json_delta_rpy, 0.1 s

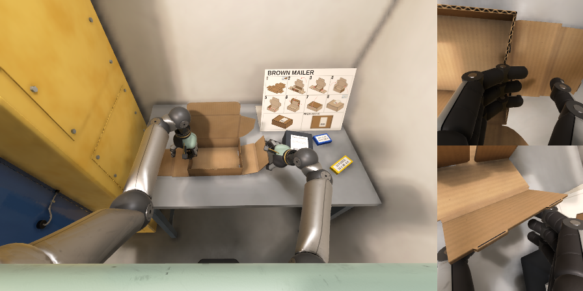R 604 -219 903, 57 31 -76, 82 -29 49, 50, tips 0 -34 145, 23 33 147, 0 34 147, -23 33 147. L 600 131 914, 1 -1 -100, -2 100 -1, 43, tips 0 69 145, 23 12 130, 0 8 133, -23 13 129. Base. Head 0 54. Camera 125 -2 1644, 58 0 -81, 0 -100 0

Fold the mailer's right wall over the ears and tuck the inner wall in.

{"right": {"position": {"x": -0.4, "y": 2.5, "z": 0.1}}, "left": {"position": {"x": 0.0, "y": 0.3, "z": -0.1}, "index": {"index_x": 0.0, "index_y": -0.5, "index_z": 1.2}, "ring": {"ring_x": 0.0, "ring_y": -2.4, "ring_z": 1.2}}}
